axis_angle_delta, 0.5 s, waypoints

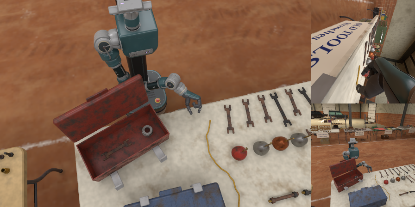R 471 249 787, 83 -4 -56, 5 100 1, 17, tips 15 25 124, 15 69 125, 6 44 74, -10 40 66, -21 39 60. Camera 847 -57 1959, -38 8 -92, 23 97 -1

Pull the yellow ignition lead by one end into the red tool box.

position: 7.3 6.9 -1.6; rotation: 0.59 0.08 0.80 0.5; gripper: 1.7; thumb: 0.0 0.0 0.0; index: 0.0 0.0 0.0; middle: 0.0 0.0 0.0; ring: 0.0 0.0 -0.1; little: 0.0 0.0 -0.1
